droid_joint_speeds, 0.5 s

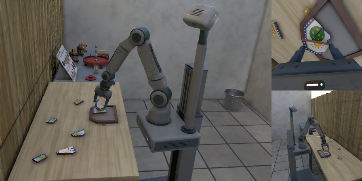R joints 35 20 -3 131 7 14 -92, 398 -260 81, 22 -16 -96, -71 65 -26, 78. Torso joints 528. Base. Camera 607 1358 895, -25 -88 -40, -97 25 6

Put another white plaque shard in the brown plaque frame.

[0.54, 0.27, 0.69, -0.34, 0.11, 0.82, -1.03, 0.41, 0.000, 0.000, 0.000, 0.000]
